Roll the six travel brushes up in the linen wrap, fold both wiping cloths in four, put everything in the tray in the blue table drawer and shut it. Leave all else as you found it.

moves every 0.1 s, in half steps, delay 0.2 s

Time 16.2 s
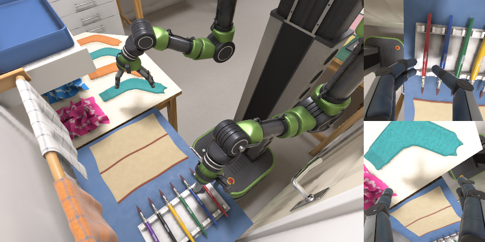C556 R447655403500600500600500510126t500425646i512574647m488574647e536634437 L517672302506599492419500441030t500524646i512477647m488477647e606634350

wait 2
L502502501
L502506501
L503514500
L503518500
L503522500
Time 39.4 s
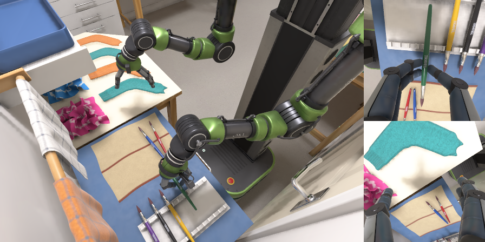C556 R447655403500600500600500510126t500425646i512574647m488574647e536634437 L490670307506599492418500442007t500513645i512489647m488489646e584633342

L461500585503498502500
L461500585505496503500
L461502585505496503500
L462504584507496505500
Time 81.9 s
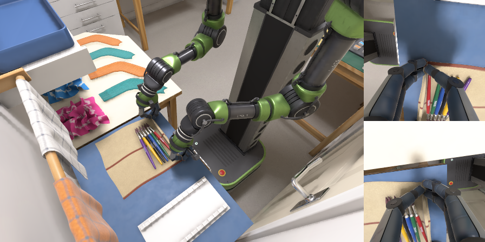C556 R461683383500600500583500555000t500493646i512506647m488505647e530633460 L495683334499600500418499442000t500509646i512495647m488496647e594634362

hold
hold
R500496503 L503498500
R500490503i500485493 L503492500
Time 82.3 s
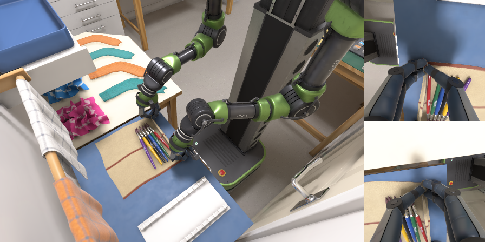C556 R461683383500600500583500555000t500493646i512506647m488505647e530633460 L495683334499600500418499442000t500508646i512495647m488497647e594634362

R499484502 L500486500
R500482500 L500482500
R500482500 L500482500
R500482500 L501482498
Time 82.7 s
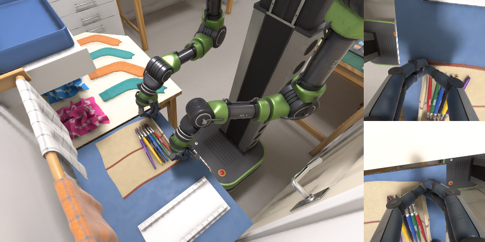C556 R461681383500600500583500555000t500493646i512506648m488505647e530633460 L495681334500600500419500442000t500508646i512495647m488497647e594634362

R500482500 L501482498
R500482500 L500482500
L500488500
hold
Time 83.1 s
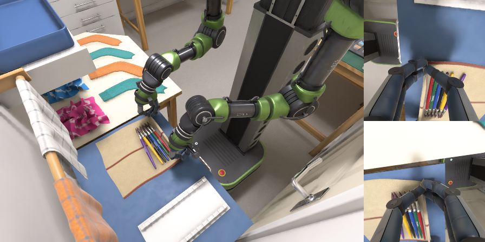C556 R461678383500600500583500555000t500493646i512506648m488505647e530633459 L495678334500600500418500442000t500508646i512496647m488497647e593634362

R500498503
hold
hold
hold
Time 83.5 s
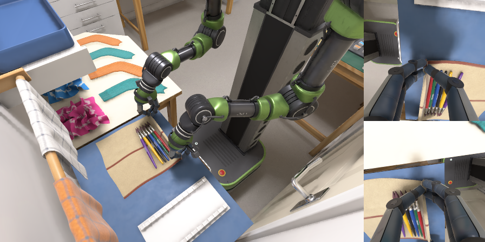C556 R461677383500600500583500555000t500493646i512506648m488505647e530633459 L494677334500600500418500442000t500508646i512496647m488497647e593634362

hold
hold
hold
hold
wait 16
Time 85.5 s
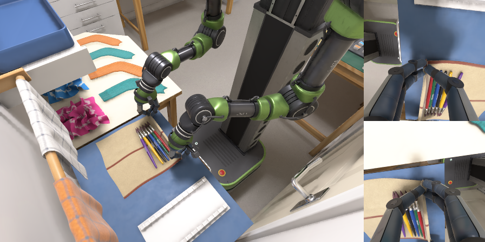C556 R461677383500600500583500555000t500493646i512506648m488505647e530633459 L494677334500600500418500442000t500508646i512496647m488497647e593634362

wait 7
R498498499 L500496497501500498500
R495496497501500498500 L495496497
R490492493502500497500 L490492493502500497500
R485490490503502495500 L487492491503500495500
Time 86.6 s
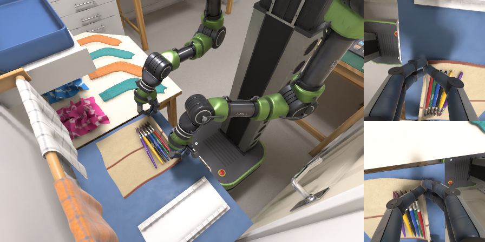C556 R461677383500600500583500555000t500493646i512506648m488505647e530633459 L494677334500600501418501442000t500508646i512496647m488497647e592634361

R482488487505502493500 L485488487505500493500
R482490487505502493500 L485490487505500493500
R482490487506502492500 L482490487506500492500
R480494486506502492500 L480492486504500491500
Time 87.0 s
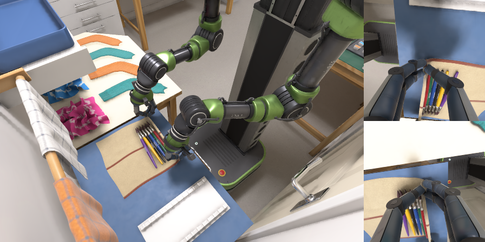C556 R458675381503600503584496554000t500493646i512506648m488505647e526634455 L492676332503600503419504442000t500508646i512496647m488497647e588634360

R478496487507502490500 L479496485506500492500
R478498487507502490500 L480498486507500490500
R478500487507502490500 L482500484507500490500
R479500485507502490500 L480500483507500490500
